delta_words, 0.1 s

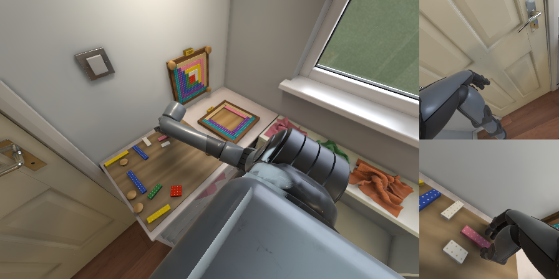R -211 602 541, 1 100 0, -62 1 79, 29, tips 17 24 124, 26 70 124, 6 69 124, -13 40 67. L -644 404 -155, 0 100 0, 77 0 -64, 96, tips 17 13 122, 29 -106 123, 6 -107 125, -18 -107 121. Base. Head -50 51. Camera 640, 0 78 63, 100 0 0

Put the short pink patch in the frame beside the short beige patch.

R down 10 tipaway 0 close 1t500500500i500500500m500500500r500500500 L right 0 B500500500 E501500
